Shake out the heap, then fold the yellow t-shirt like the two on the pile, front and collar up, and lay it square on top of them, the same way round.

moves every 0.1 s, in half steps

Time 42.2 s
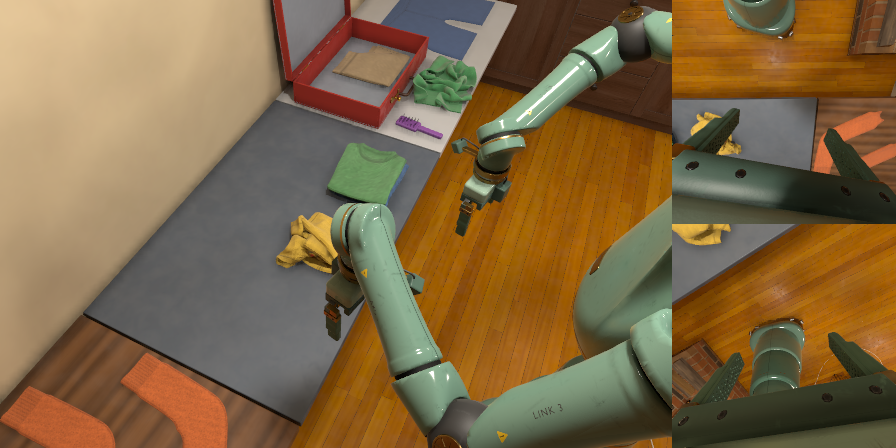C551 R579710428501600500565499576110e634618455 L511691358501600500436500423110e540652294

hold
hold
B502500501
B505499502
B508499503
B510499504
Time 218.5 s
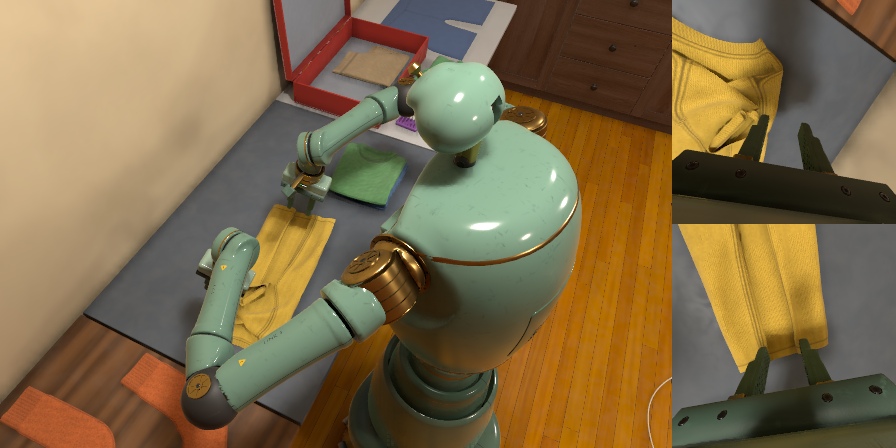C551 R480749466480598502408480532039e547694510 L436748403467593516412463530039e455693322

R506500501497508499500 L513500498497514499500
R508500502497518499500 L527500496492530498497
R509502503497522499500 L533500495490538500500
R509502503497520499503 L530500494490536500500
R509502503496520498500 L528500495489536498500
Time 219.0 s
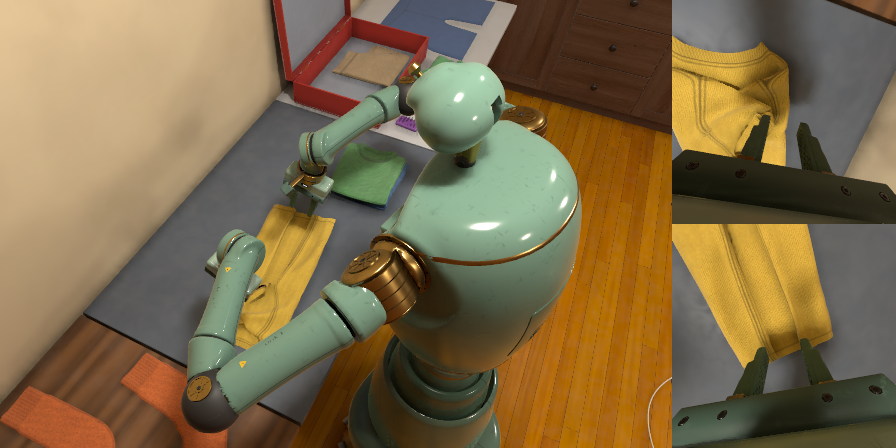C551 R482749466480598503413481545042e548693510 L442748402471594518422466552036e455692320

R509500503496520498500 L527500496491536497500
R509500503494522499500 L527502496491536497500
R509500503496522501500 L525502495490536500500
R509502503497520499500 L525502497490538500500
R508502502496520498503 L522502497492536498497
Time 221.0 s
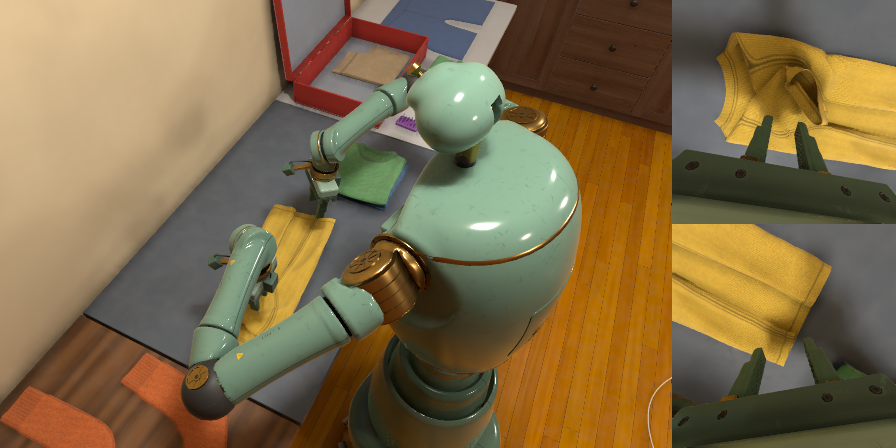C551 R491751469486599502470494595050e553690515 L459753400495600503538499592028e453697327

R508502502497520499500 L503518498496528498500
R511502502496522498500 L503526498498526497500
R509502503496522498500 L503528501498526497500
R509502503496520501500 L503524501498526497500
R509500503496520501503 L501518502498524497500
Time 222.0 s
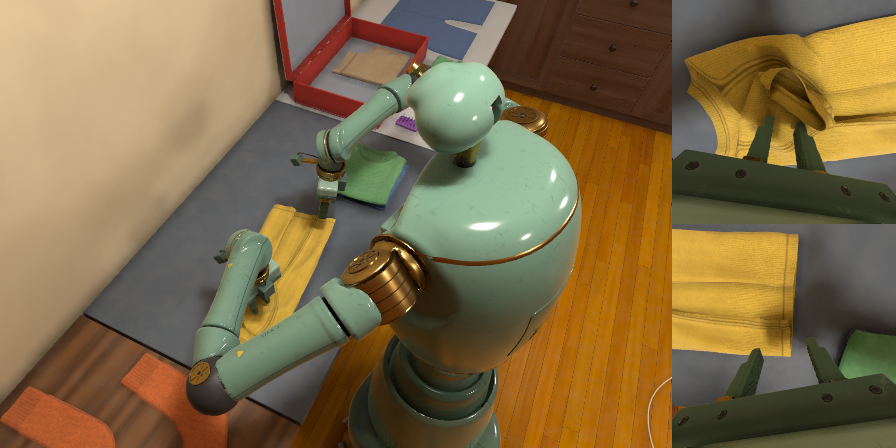C551 R495753471488599500508501600056e556689518 L458762403500600500566500575027e453702331

R509502503494520499503 L486500526
R509502503497520499500 L486500529
R509502503497520499504e508506504 L485500532
R509500503496520498500 L484500533500500500497
R509502503496520498500 L485500532
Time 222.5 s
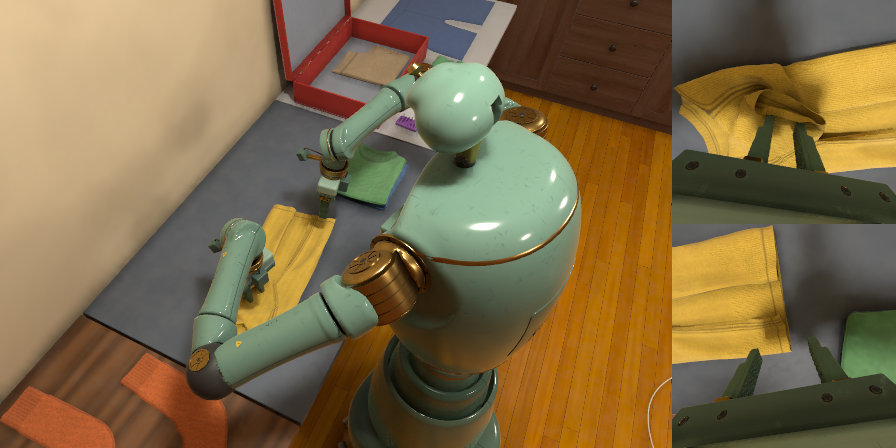C551 R498753472489599499527504596060e558689519 L454762410500600500566500575024e451705338

R506500501497512499500 L487500531
L490498531501498502507
R502500499500500500500 L493492532501494502500
L494486531502488503504
L497476531502484503500
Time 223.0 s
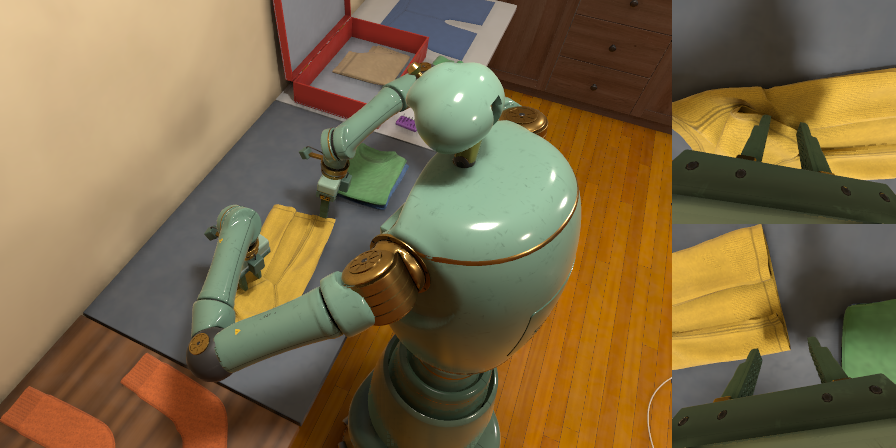C551 R498753472489599498532505594060e559689519 L451761419499600500562500578035e450706347

L498466533502484503504
L499460534502484503500
L500462532502486503500
L501474519501492502500
hold
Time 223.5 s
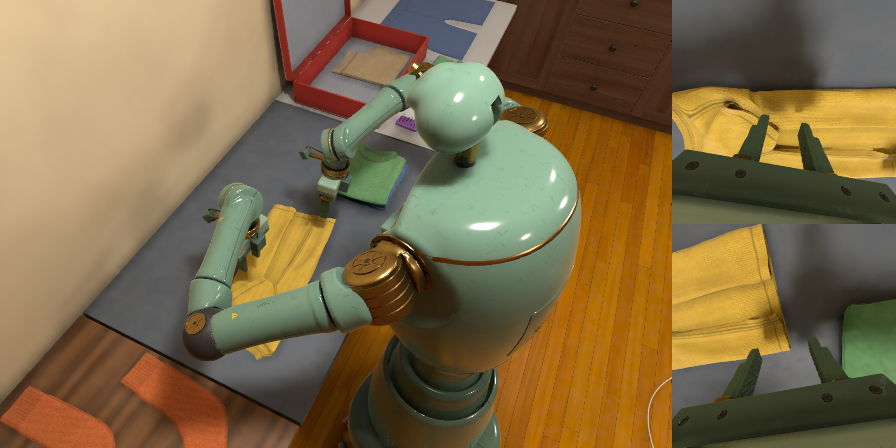C551 R498753472489599498532505595060e559689519 L451752427497600502552500585039e447703354

L500498500
hold
L503500508500498500503
L512500543498496501500
L521502580497494499503
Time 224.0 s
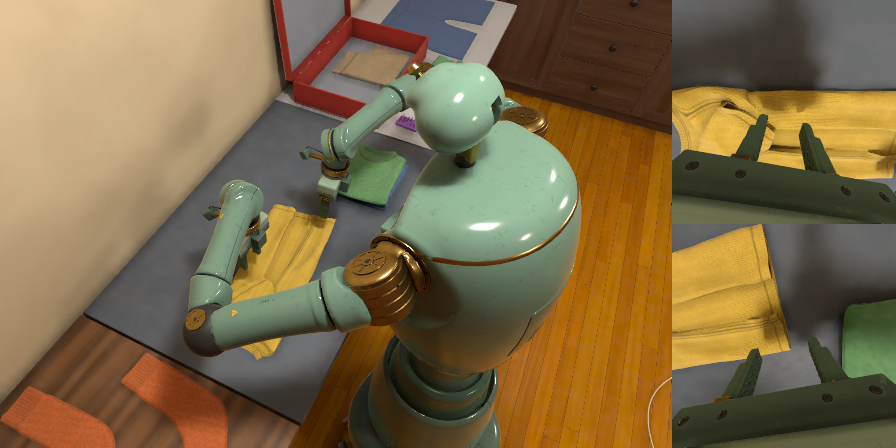C551 R498753472489599498532505595060e559689519 L452752430497600501551501586042e447703358

L526504598497494499500
R500498500 L527504596498494501503
L525504590498494501500
L524506585498492501503
L522506582498492501500
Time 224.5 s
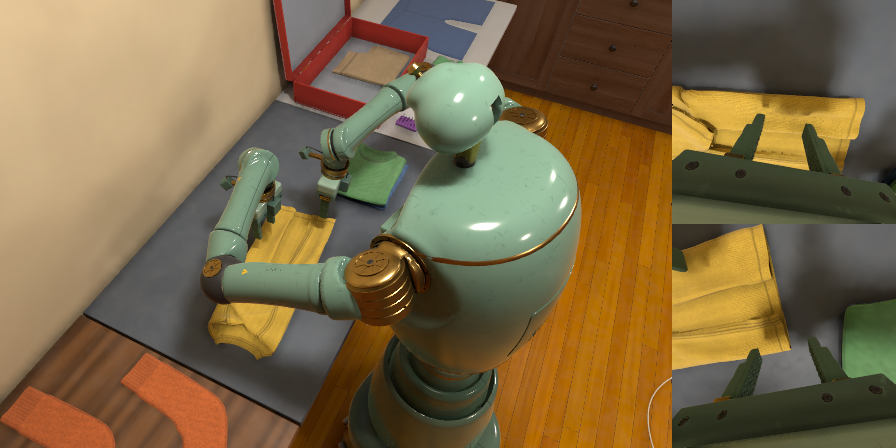C551 R498753472489599498532505595060e559689519 L458754455497600498545503589050e451704385

L522508575498492501500
L520508569498494501500
R502500499 L517510561498494501505
R502504499498500501500 L514510556498492501500
R502510499 L514510549498492501503
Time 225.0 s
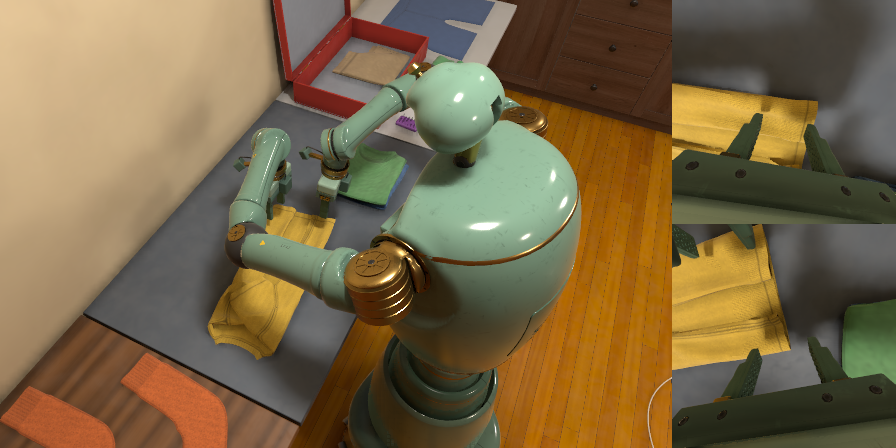C551 R498754472489599498532506594060e559690519 L463757473497600494539507592055e460703404

R500516500498500501500 L511510541498492501500
R500522500497500502500 L509512535498494501500
R500524500 L507512524498494501500
R500524500497500499500 L507512517498494501500
R501522497 L505514511
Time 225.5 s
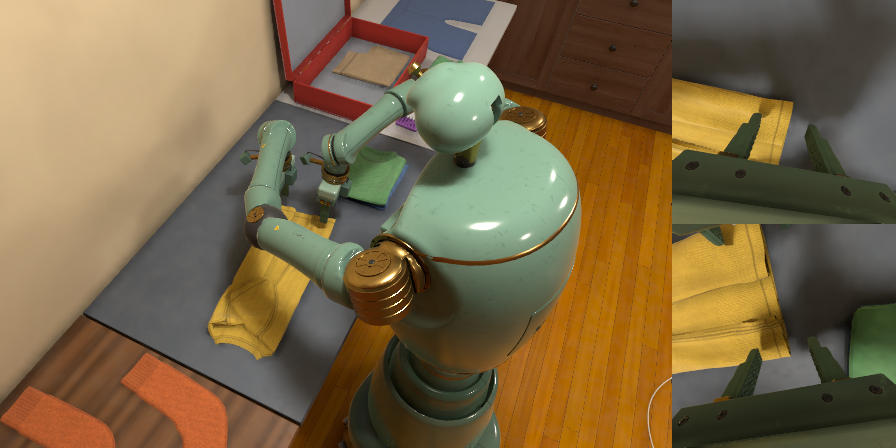C551 R498760472488599496532508594060e560694519 L466760481497600491534509594058e468702414

R501522497498500501500 L503516508501498502503
R500520500 L503518505
R501518502 L503520505
R502516499 L502520503
R502514499 L501516502
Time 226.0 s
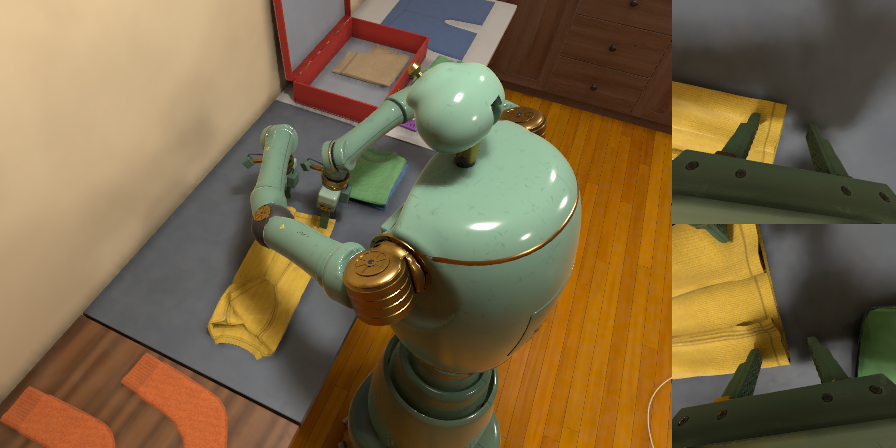C551 R498765472488599495532509594060e561698518 L466765483497600491533509594061e471704415

R500512500 L502512499
R500508500 L502508499
R501506497 L502508499
R501506497 L502510499
hold
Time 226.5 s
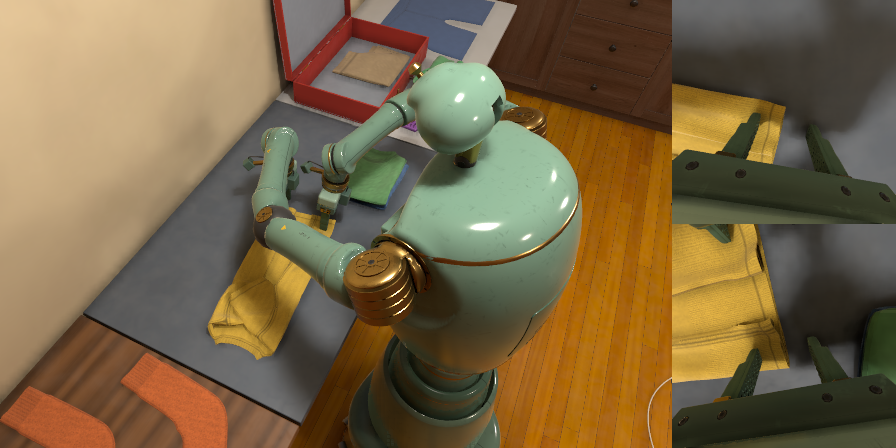C551 R498767472488599496532508594061e561699518 L466767483497600492533508594060e472705415

hold
R499506496496500501500 L499508496496500501500
R499504491494500502492 L499506491494500502492
R498504489492500503500 L498506489494500502500
R495504486492500503492 L497506488494500502493
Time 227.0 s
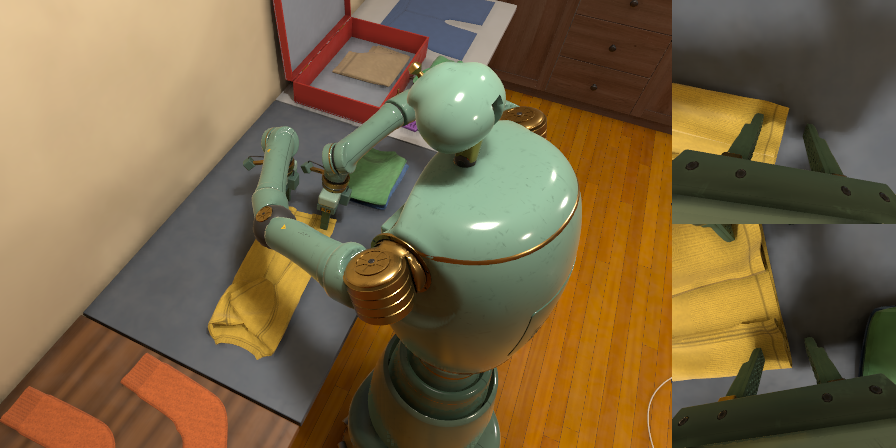C551 R498767472487599494532510594053e561699518 L466766483496600491532510594053e471705415

R494504485494500502500 L495508486492500503500
R494504485494498502491 L495506486492500503492
R494504485492498503500 L496506483
R494504487492500503492 L494506485494502502492
R494504487 L494506485491502501500
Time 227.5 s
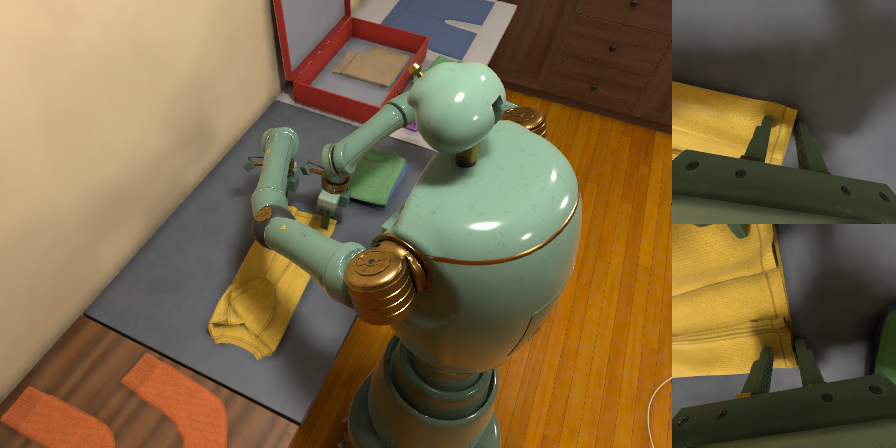C551 R498767469486599491532513594030e561700518 L466766480495599488532513594031e471705415

R494502487495500503490 L495506486493500500492
R495502486495498503500 L494506485494500502500
R497502488494498502493 L495504486495500503491
R497500488 L494504485
R496500491498500501494 L497502488497500499494
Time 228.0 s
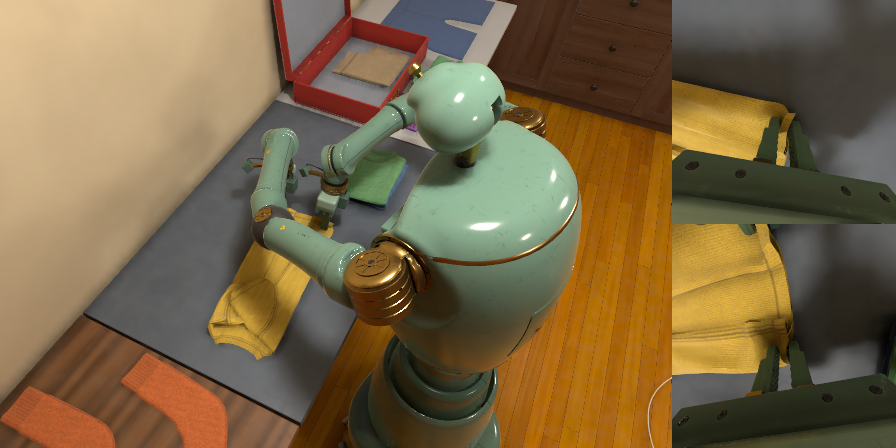C551 R497767467486598487531517594014e561701517 L465767478494599484532517593014e471705415

R496500491 L495502489
R497500492 L496502491
hold
hold
hold
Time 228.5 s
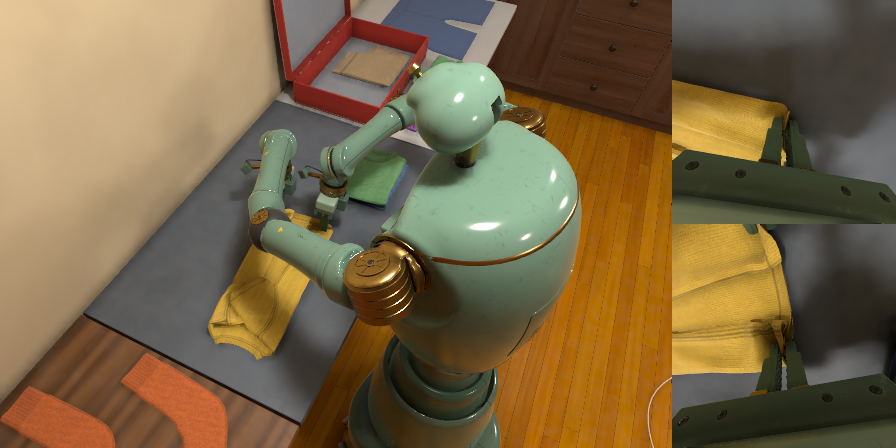C551 R496767465485598487531517594008e560701516 L464766476494598483532518593007e470705413

R500500500500500500495 L501502497500500500495
hold
hold
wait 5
R501490497503500501500 L499492498503500501500
R501478497506502498500 L498482497506500498500
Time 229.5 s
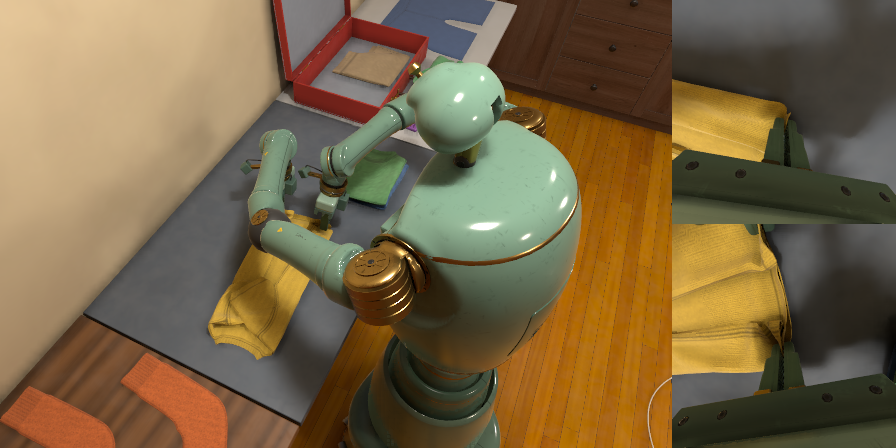C551 R496766465485598487531517594003e560701517 L464766476494599484532517593003e469705413

R499472496508502497500 L498474494508500497500
R497470492508500497500 L500470493508500497500
R499470491508500497500 L499468491508500497500
R498468489509502496500 L498468489508500497500
R497468488509502496500 L495466486509500496500
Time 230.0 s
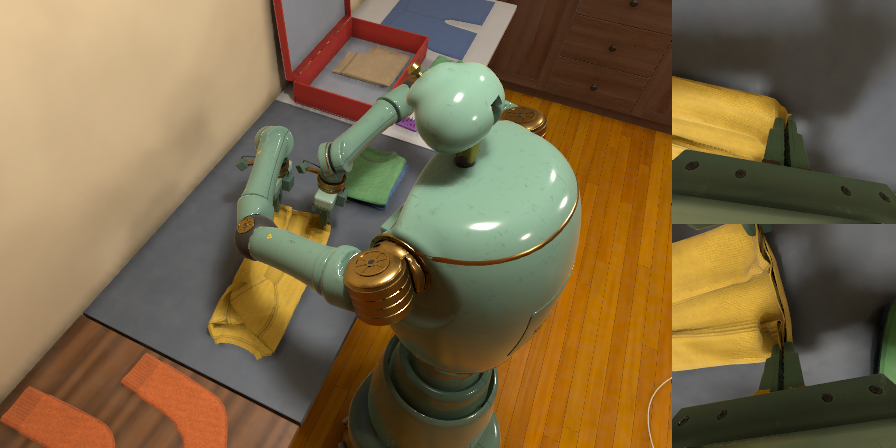C551 R495758463487599495532509594003e554694515 L464758474496600491533509594003e463703407

R496466483509500496500 L496464483509500496500
R495466479509500496500 L494464480509500496500
R494464477509500496500 L493466478509500496500
R491462477509502496500 L493464476509500496500
R492462474512502497500 L492462471508500494500
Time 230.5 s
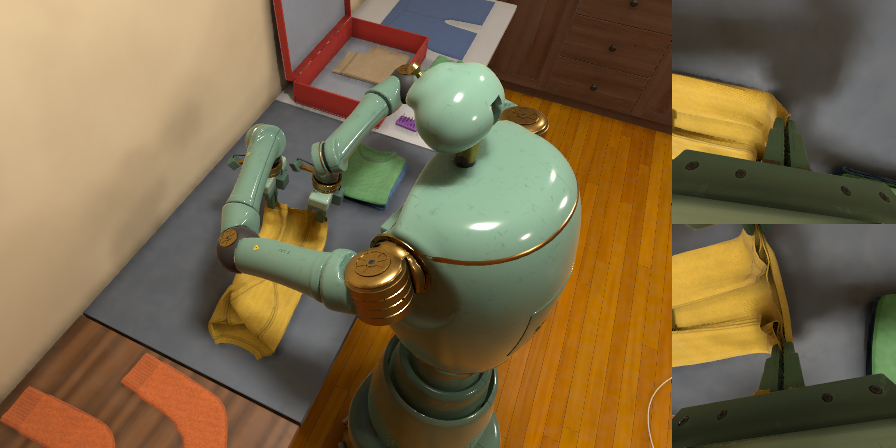C551 R494749458491599503533500594003e546684510 L462749469499600501533500594003e455701397

R492462471512500497500 L491460470508500494500
R492462471509500496500 L490462471509500496500
R495474482 L495476482
R499490491 L498490494
hold
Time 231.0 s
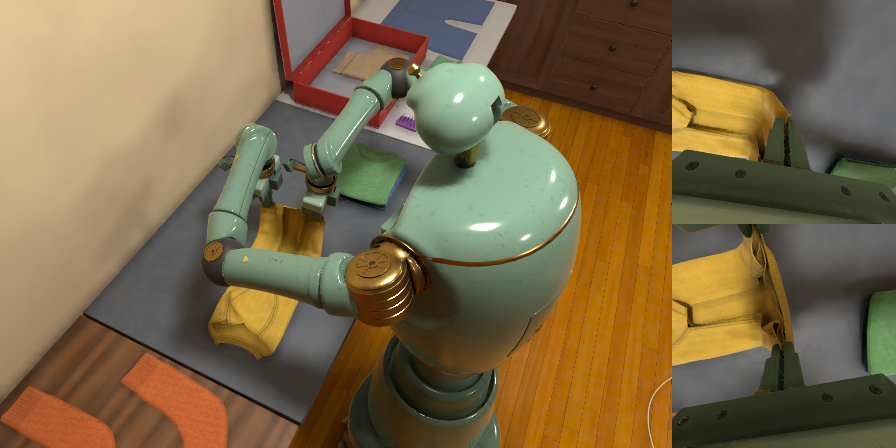C551 R492741453493599510534493594003e539676504 L460742464502600506533493594003e451698389

hold
hold
hold
L502500499
B500501500
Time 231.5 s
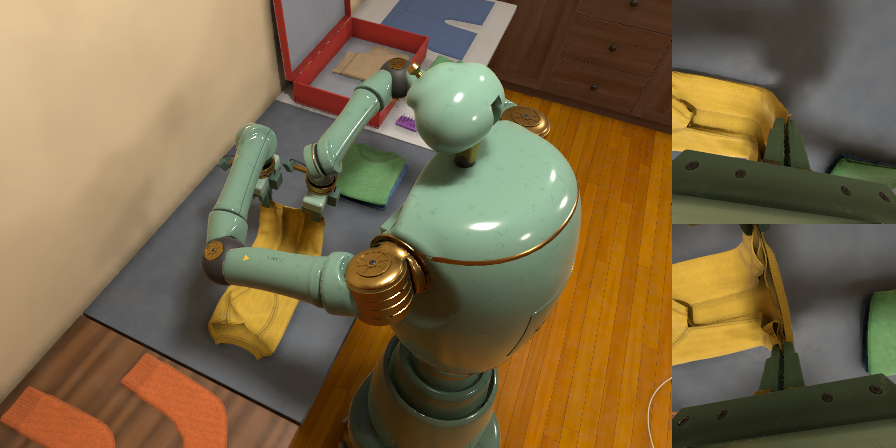C551 R492742453493599509533494594003e539676504 L460742464502600506533494594003e451698389

B498506500
B495513500
B491522500
B488530500
B486536500
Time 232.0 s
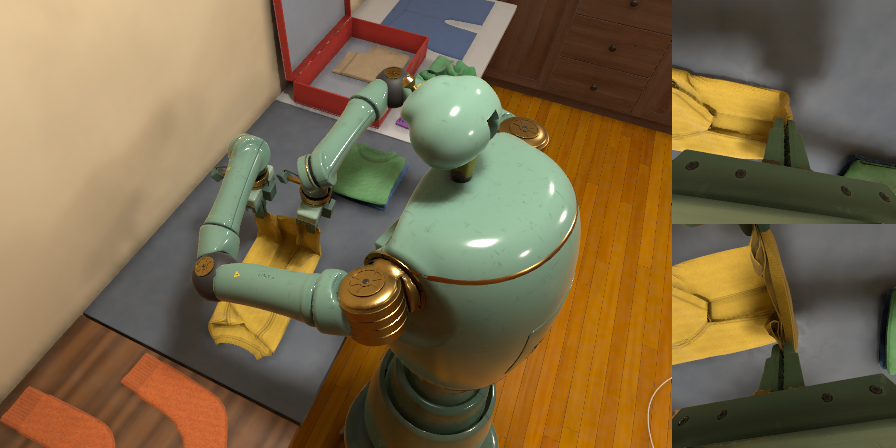C551 R488742442493599509533494594003e536676495 L456742453502600506533494594003e447698381

B484542500
R500500500 B482546500
B481548500
B481548500
B482547500
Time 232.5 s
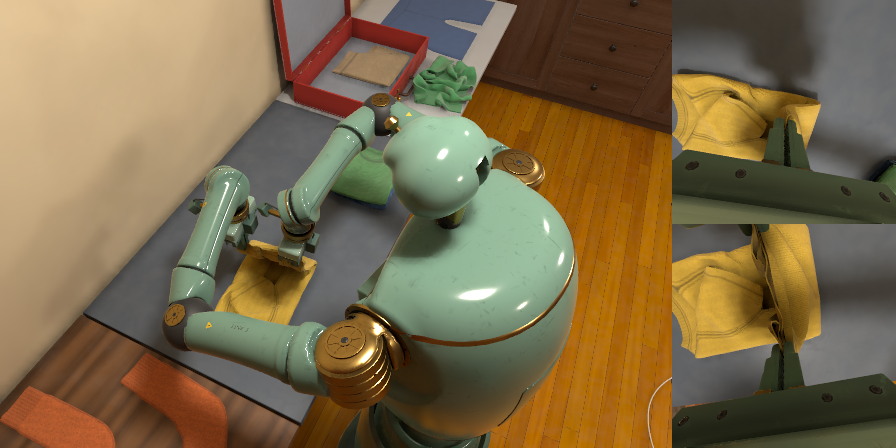C551 R479742417493599509533494594003e528676471 L448742428502600506533494594003e439698356

B483545500
B485539500
B487533500
B489526500
B493517500
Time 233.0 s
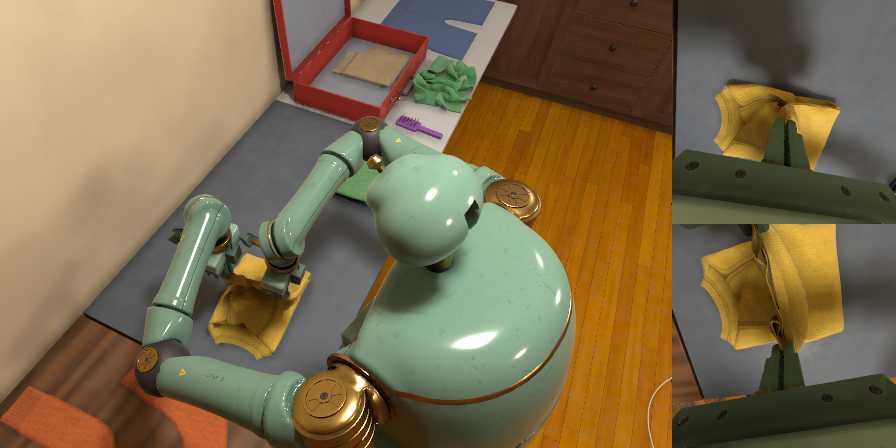C551 R473742399493599510533493594003e521676452 L441742410502600506533493594003e432698337

B497509500
hold
hold
hold
hold
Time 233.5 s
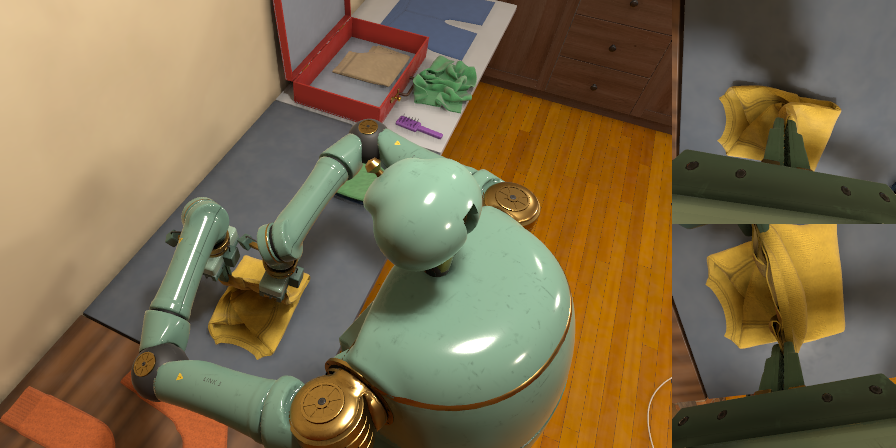C551 R473742398493599509533494594003e520676449 L441742409502600506533494594003e431698335

hold
hold
R499506491503500501500 L499506491503500498500
R495514482506500498500 L495514482506500498500
R493520476508502497500 L493520476508500497500
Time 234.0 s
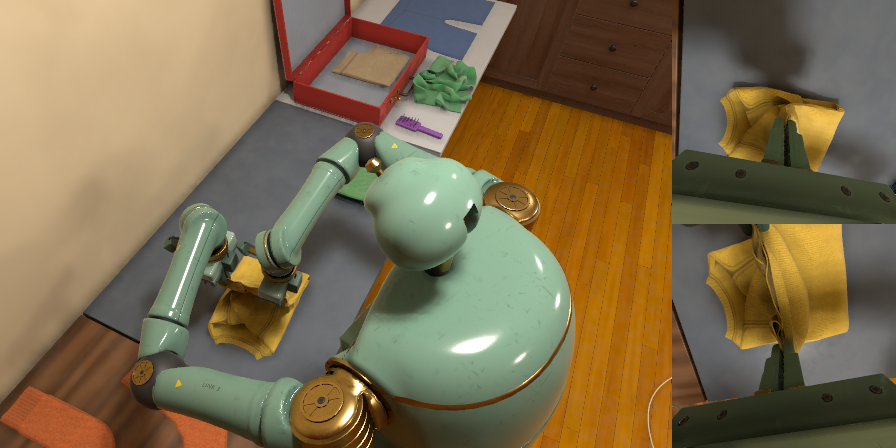C551 R472744396494599512533491594003e518677447 L440744407503600509533491594003e431700332

R494520477508502497500 L494520477508500497500
R494520480507500500500 L496520481508500497500
R495520482507500500500 L495520482508500497500
R495520482506500498500 L494520480508500497500
R495520482506500498500 L495520482506500498500
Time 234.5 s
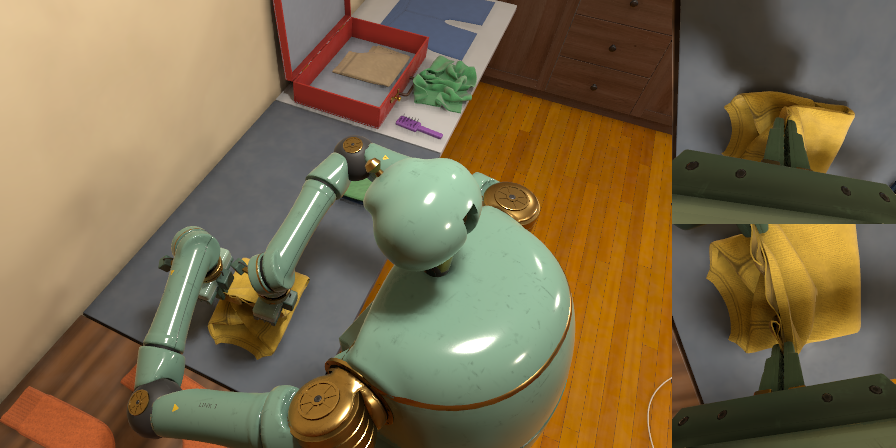C551 R470749391496598518534484593003e513678439 L438750401505599515533484593003e430706322

R495522482506502498500 L494522485506498498500
R496522483506502498500 L497522485506500498500
R496524483 L496524483504500499500
R496524483504500499500 L496522483504500499500
R497524485504500499500 L495524486505500497500
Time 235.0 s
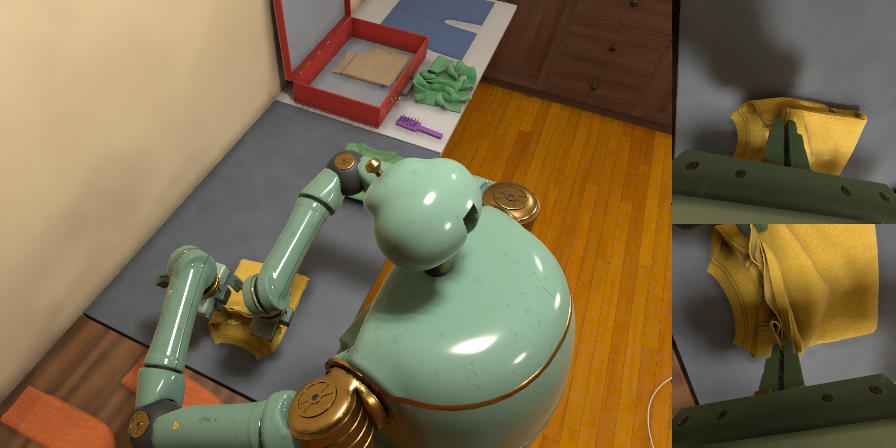C551 R469756386497597523534480592003e509682432 L437756397506598520532479592003e431710315

R497524485504500499500 L495524486505500497500
R495524486504500499500 L497524488506500498500
R497522488504500499500 L497524488
R500514493 L499514491
L501504497
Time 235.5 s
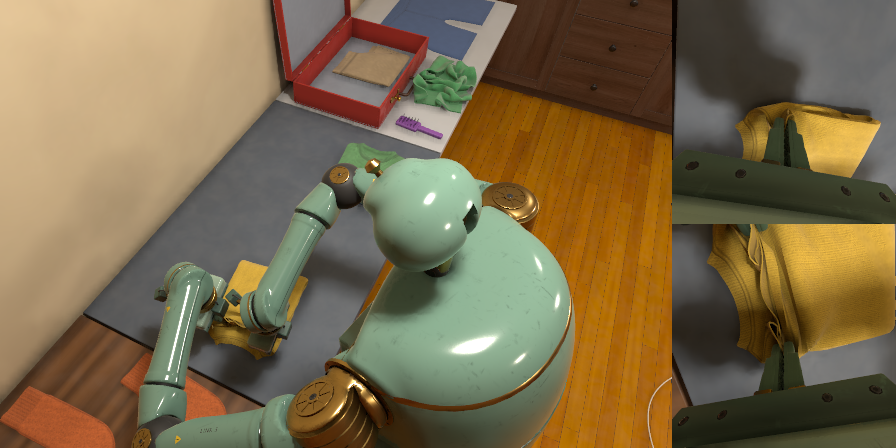C551 R468761384498597526534477591003e507685427 L436761395508597523532476592003e433714310

hold
hold
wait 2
R498500494497500499510 L499500496498500501510
R496502491494500502512 L498500489494500502512
R497502488492500503500 L497500488492500503500
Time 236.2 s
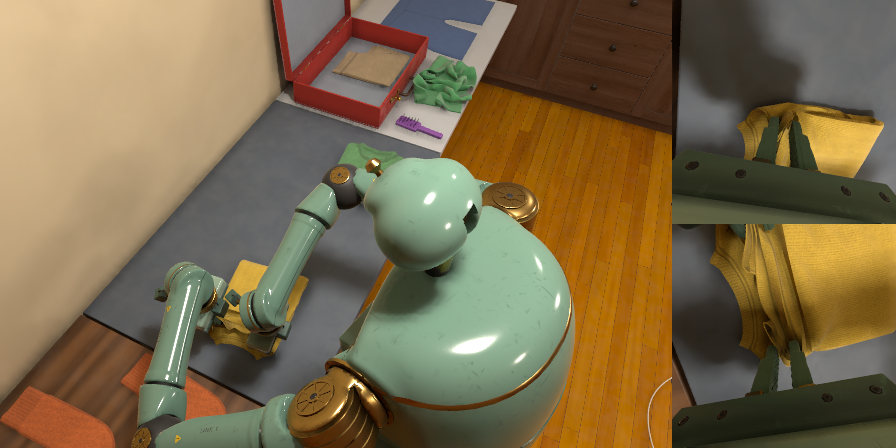C551 R467762383498597523534479592015e507686427 L436762394507598521532478592015e433714310

R497500488492500503511 L497498488492500503511
R497500488492498503500 L495498486492500503500
R495500486492498503512 L495500486492500503511
R497500485492500503500 L497500488492500503500
R498498487492500503511 L497498488492500503511
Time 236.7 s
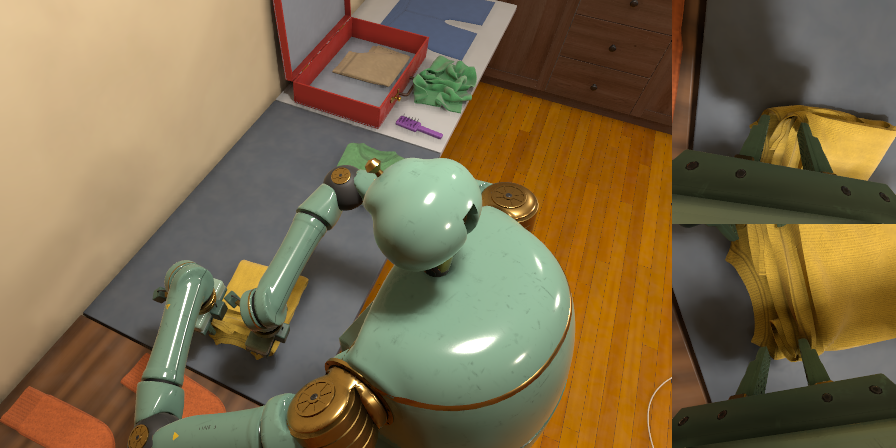C551 R466762379495599517534486593038e508688428 L434762390505599514533486593037e432712311

R497498488492498503500 L495498486491500504500
R497498488492498503511 L497498488492500503512
L500498493494500502500
L501498497
hold
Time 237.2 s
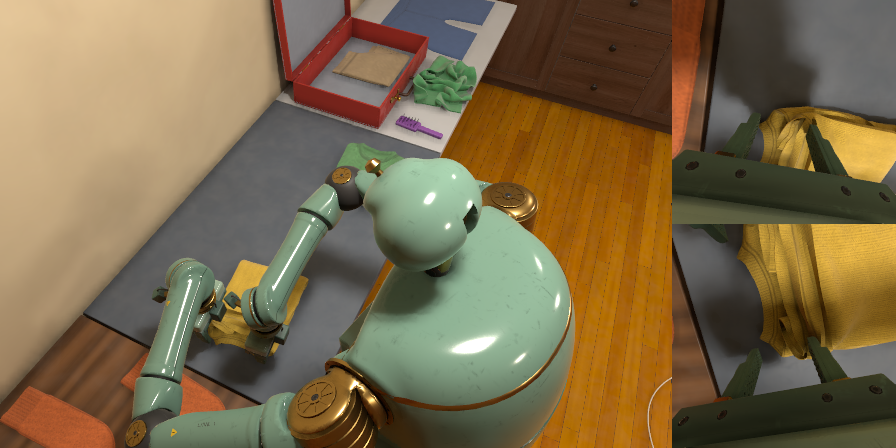C551 R465762377493599512534491594060e508689429 L434761388503600508533492594060e431710312

hold
R501502497 L501502497
R499502496500500500496 L499506496500500500496
R498502494498500501500 L498506494
R499500491498500501496 L497502492500500500494
R498500489498500501500 L498500489498500501500
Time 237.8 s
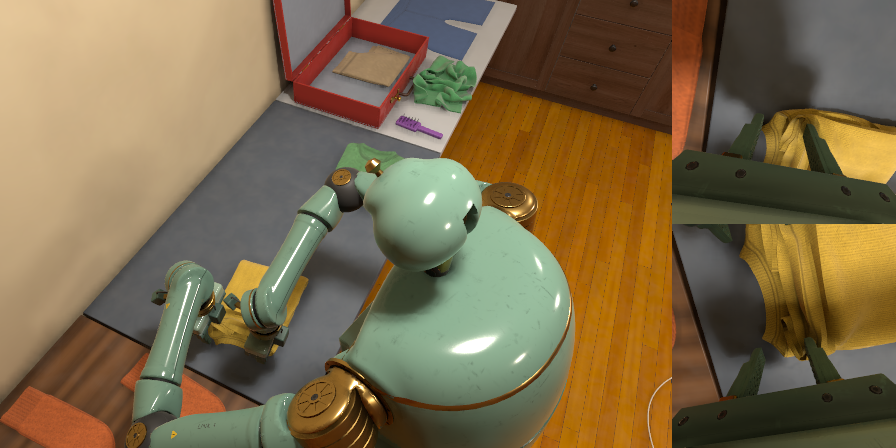C551 R465762376493599511534492594052e508690428 L433762387503600508533492594052e431711310

R497500488498500501496 L498500487498500501495
R495500486 L497500488
R497500485498500501496 L495500486497500499496
R497500485 L497500485
R497500488497500499496 L497500485498500501497
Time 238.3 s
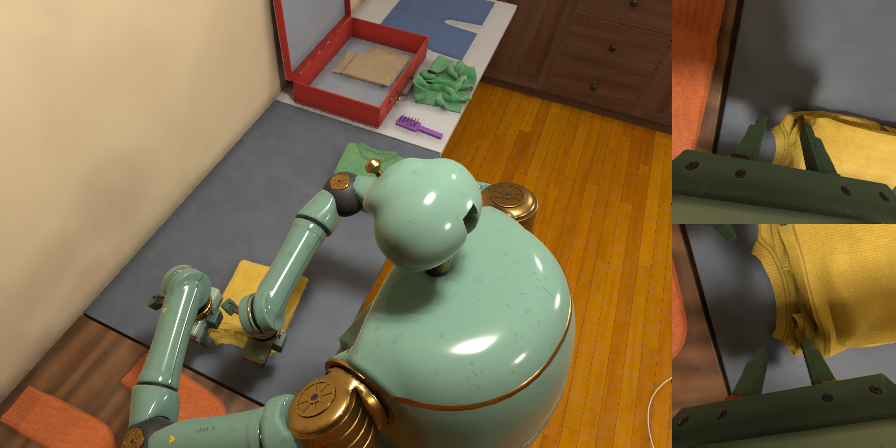C551 R464762373492599510534493594044e507690425 L432763384502600506533494594043e431710308

R497500488 L497500488498500501500
R497498488498500501500e501510494 L498498489
R498494489 L498494489
R499490491 L499488491
R500484493 L498484494
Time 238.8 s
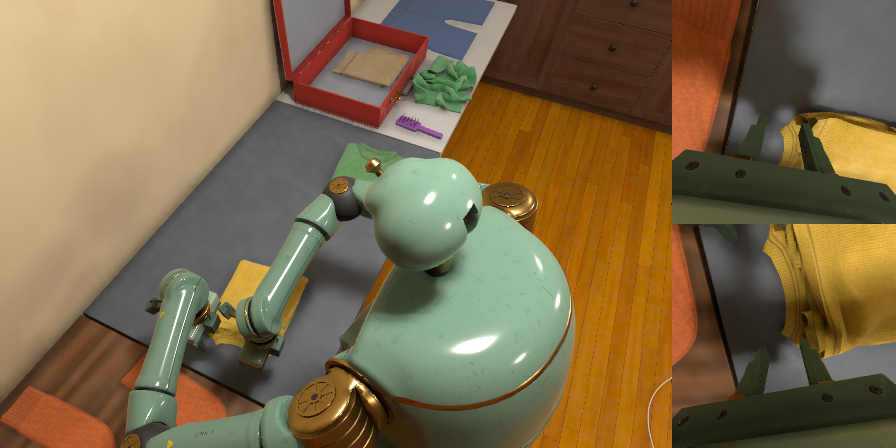C551 R463762370492599508534495594040e507691423 L431762381502600505533494594040e430709306

R499482496500500500507 L499482496500500500507
R500484500 L500484500
R502488503500500500508 L502486503500500500507
R504488509 L503488508
R505488514502500499507 L506490513502500499507
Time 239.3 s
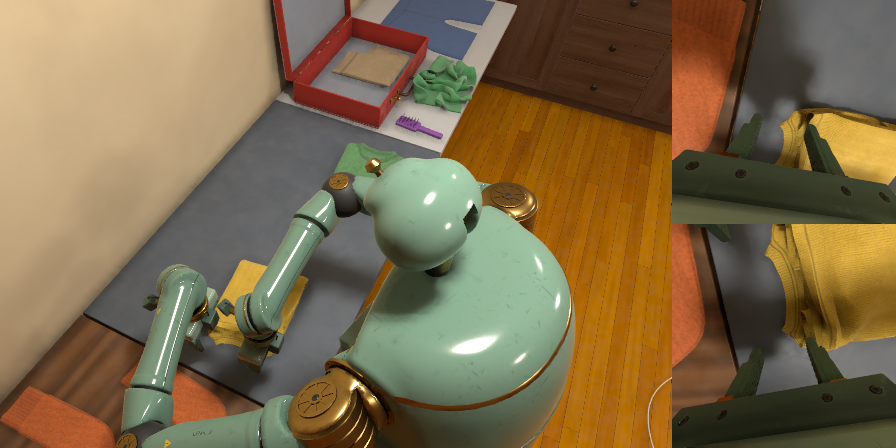C551 R463758370492599508534495594055e507689424 L431758381502600505533494594055e429707306

R507490517 L508492519
R508492519503500501500 L508492519
L505494514
R503498505
hold
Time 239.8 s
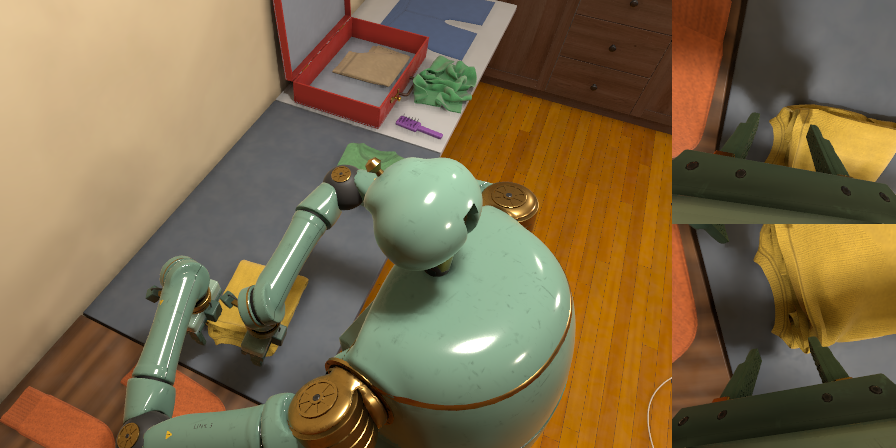C551 R464756374492599510534493594062e507687427 L432756385502600506533494594062e429707309

hold
hold
hold
R503502512500500500506 L505502511503500501506
R509504523502500499512 L510504522503500501512
R510508525 L511506527
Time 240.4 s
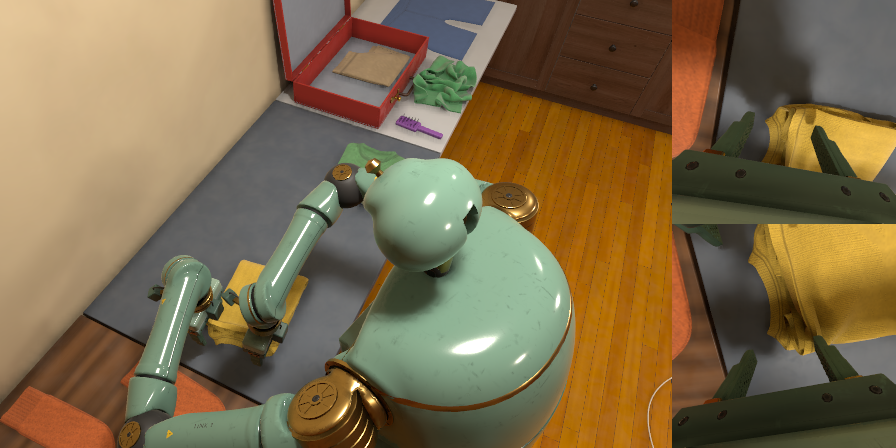C551 R465757376492599510534493594074e508687429 L433757387502600507533492594074e430708311

R507508522502500499506 L507508522500500500506
R505510514 L505510514502500499500
R503512508 L505512507
R501514502 L503514501
R501516497 L499516496
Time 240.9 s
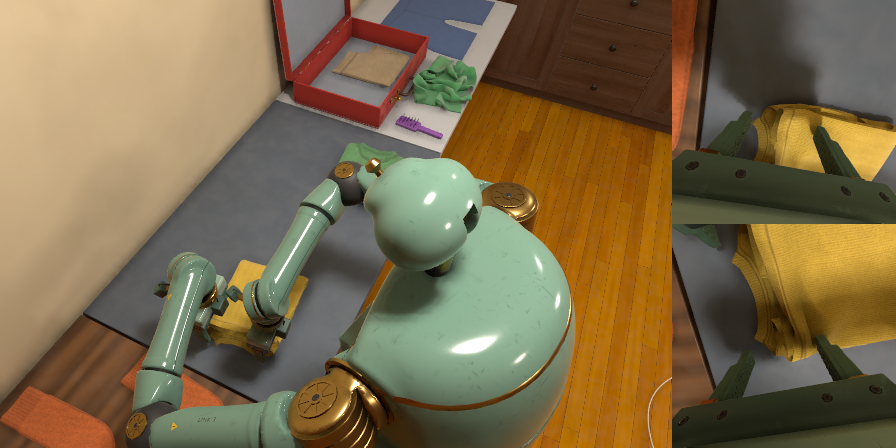C551 R466760379493599511534492594080e510689431 L435760390503600508533492594080e431710314

R500518493 L498516494
R499518491 L497516492
R499516491 L497516492
R498514494 L498514494
R498510494 L499512496
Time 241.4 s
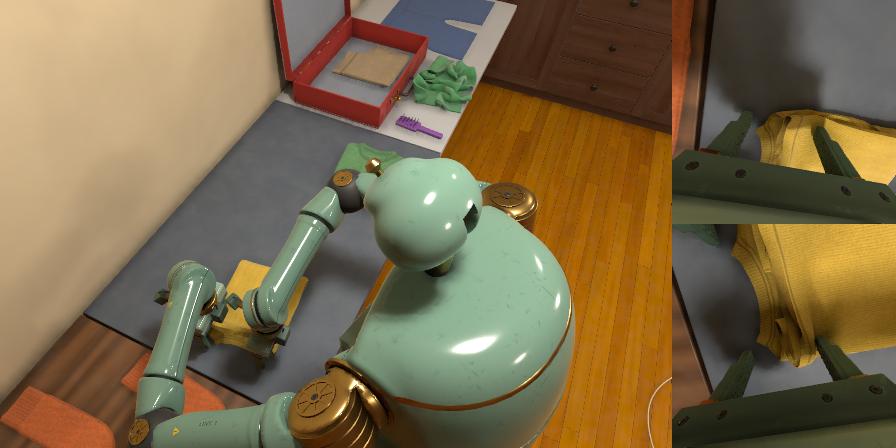C551 R466765378493599511534492594080e509692429 L434765389503600508533492594080e432712312

R499508496 L499508496
R501508497 L501506497
R500506500 L502506499
hold
hold
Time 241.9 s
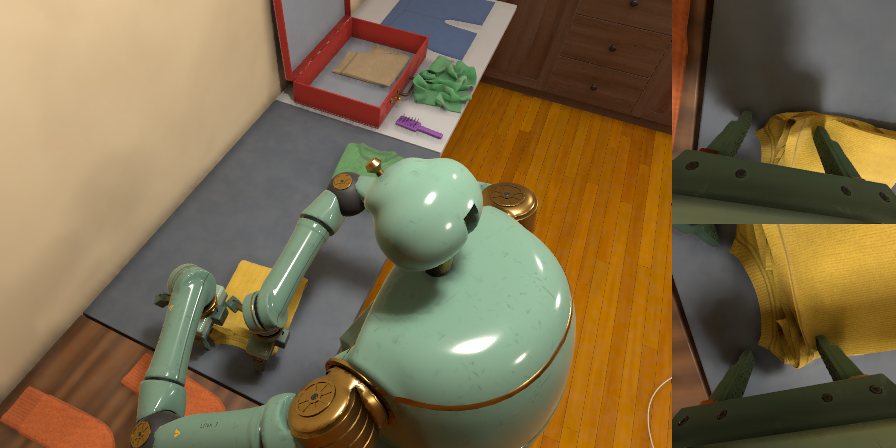C551 R465766377493599511533492594080e509693428 L434766388503600508533491594080e432713311

R501504502502500499500 L501504502502500499500
R503504505503500501493 L503506505502500499493
R503504508503500501500 L503506508502500499500
R504504509502500499492 L504506509502500499492
R503504512503500498500 L505506511
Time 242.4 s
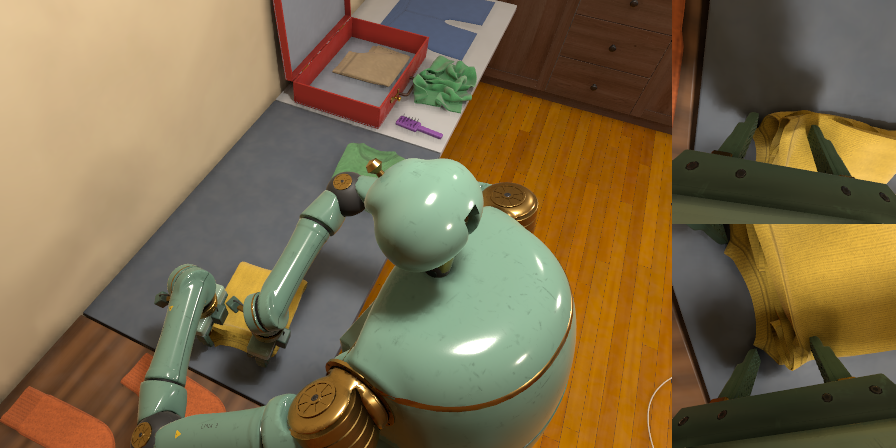C551 R466766378493599513533490594065e509693428 L434766389504599510532490594065e432713312

R502504511503502498493 L504504509503500501492
R503504512 L505504511504502499500
R503504512504500499492 L504504509504502499493
R503504512506500498500 L504506509503500498500e507514500
R503504512505500497493 L504504509503500498492
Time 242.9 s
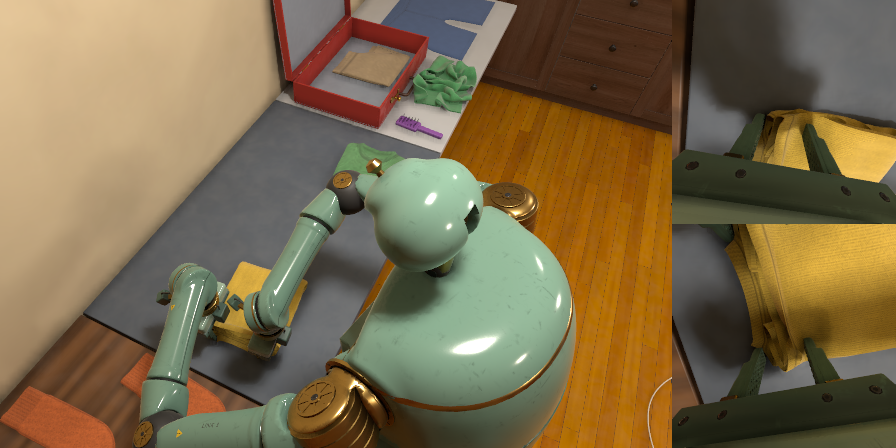C551 R467766380494599516534487593051e509692428 L435766391504599513533487594051e433714312

R505504514 L504504509504500499500
R503504512504500499492 L504504509504500499493
R503504512506502498500 L504504509506500498500
R504502509506502498493 L503504508505500497492
R502504511506500498500 L503504508505500497500
